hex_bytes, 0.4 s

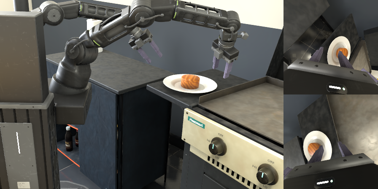R 366 424 1330, 8 89 45, 54 34 -77, 60. L 80 439 1556, 61 78 10, 77 -57 -30, 59. Camera 618, 1 38 92, 100 -4 0

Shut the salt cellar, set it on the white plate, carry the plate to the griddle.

done
